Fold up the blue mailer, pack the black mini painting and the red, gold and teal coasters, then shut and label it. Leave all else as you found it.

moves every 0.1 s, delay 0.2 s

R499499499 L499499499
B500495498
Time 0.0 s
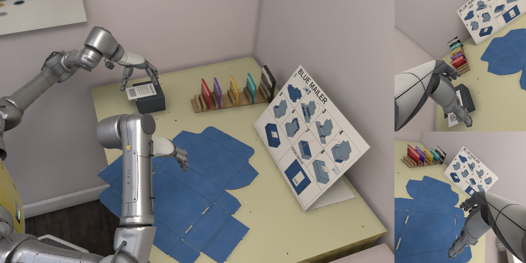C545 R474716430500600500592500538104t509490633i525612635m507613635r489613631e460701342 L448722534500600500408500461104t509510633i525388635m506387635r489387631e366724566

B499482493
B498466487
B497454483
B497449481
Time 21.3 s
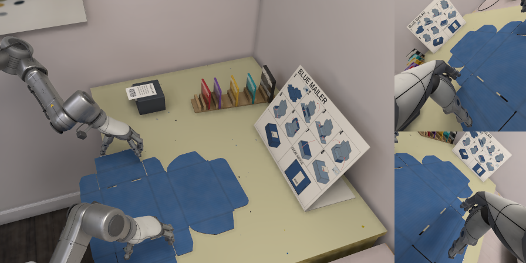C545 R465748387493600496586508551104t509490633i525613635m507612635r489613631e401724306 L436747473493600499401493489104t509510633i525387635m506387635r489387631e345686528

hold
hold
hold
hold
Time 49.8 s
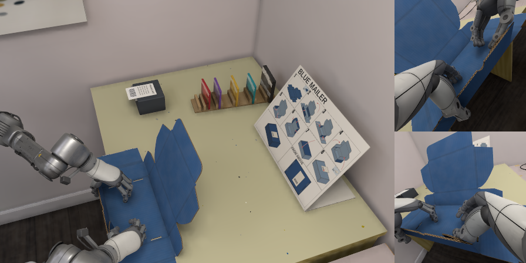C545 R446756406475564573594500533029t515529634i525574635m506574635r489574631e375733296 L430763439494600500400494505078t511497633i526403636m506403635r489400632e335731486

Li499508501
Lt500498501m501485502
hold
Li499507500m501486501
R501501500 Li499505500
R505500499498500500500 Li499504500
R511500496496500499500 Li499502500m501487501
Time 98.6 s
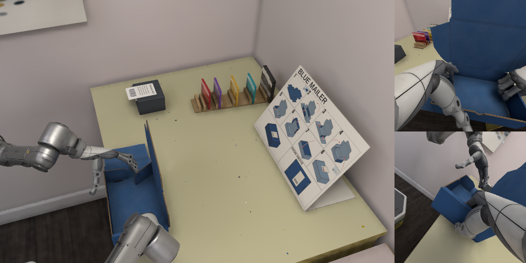C545 R460763400493598516463482591003t518544632i525564635m506562633r489561630e428695301 L437745439533581452422494437104t507525626i525376628m506373627r489374624e322739470

Rt495524490m500488494 L499497482508504500500t500497500i500512504m500512505r500512504
Rt495524489 L498497483509505500500t500497501i500512502m500511502r500511502
Rt495524489 L498497483508505500500t501494504i500509501m500511501r500511500
Rt495525489r500496498 L498497482508504500500t501491505i500508500m500511500r500511500
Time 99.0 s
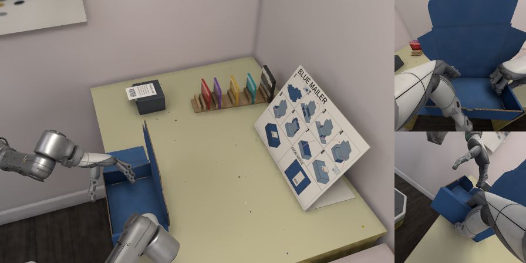C545 R460763400493598516463483591003t517543633i526563635m507562633r489561630e428695301 L436744431530587461418503443104t508517629i525393635m506390635r489391632e327739467

Rt495525489i497485494 L499496482508504500500t501489503i500508500m500511500r500511500e514498497
Rt495525489 L499497482508505500500t502488502i500510500m500511500r500511500e515497500
Rt495525489 L499497482508505500500t502490500i500511500m500511500r500511500e518495506
Rt495524489 L498497483508504500500t501492500i500511500m500511500r500511500e521493510
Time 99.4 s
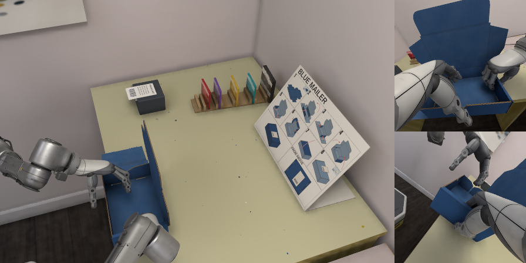C545 R460763400493598516463483591003t517543633i526564635m507562633r489561630e428695301 L436743423528591470415509449085t510505634i525404635m506403635r489405631e332739466

Rt495524489m499488493 L498497483508504500500t501492500i500505500m500505500r500505500e520494506
Rt495524489 L498497483508505500500t502491500i500505500m500505500r500504500e517495499
Rt495525489 L498497482508505500500t502489500i500503500m500504500e520493501
Rt495525489 L499497482508504500500t502489500e524490506
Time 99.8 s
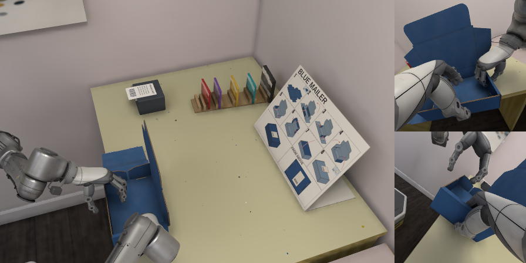C545 R460763400493598516463483591003t517543633i525564635m507562633r489561630e428695301 L436742416527594480412515455065t511494634i525413635m506413635r489414631e339737467

Rt495525489 L499497482508504500500t500496500i500503500m500501500e523492502
Rt495524489m498487493 L499498481508504500500t501485499i500509499m500505499e519495494
Rt495524489 L501501477507504500500t500498500i500501500m501500500
Rt495524489m499487492 L504504472505503500500t500496500i500501500m500501500
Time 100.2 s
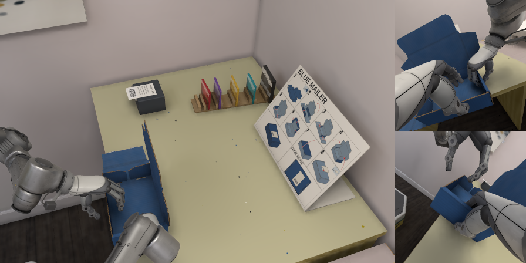C545 R460763400493598516463483591003t517543633i525564635m507562633r489561630e428695301 L435741409526596490410521463050t513484634i525418635m506417635r489415631e348734467

Rt495525489 L506508470503502500500t499503501i500495501m500497501
Rt495525489 L507509472i500497500
Rt495525489m498487492 L505505482t500501500i500498500m500499500
Rt495525489
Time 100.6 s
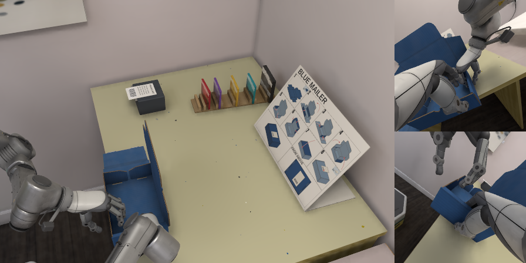C545 R460763400493598516463483591003t517543633i525564635m508562633r489561630e428695301 L438744398526597495408523467048t513481634i525418636m506417635r489415631e352733460

Rt495524489
Rt495525489
Rt495525489
Rt495525489
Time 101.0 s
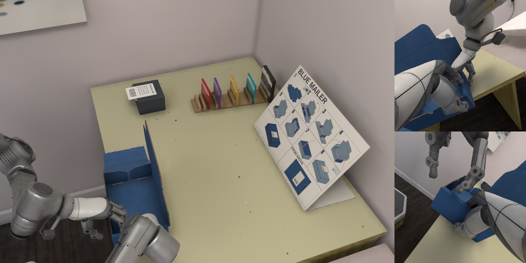C545 R460763400493598516463483591003t517543633i525564635m506562633r489561630e428695301 L439745395526596495408523467049t513482634i525416635m506416635r489415631e353733456

Rt495525489 L498499501
Rt495525489
Rt495525489
Rt495525489 L498499501
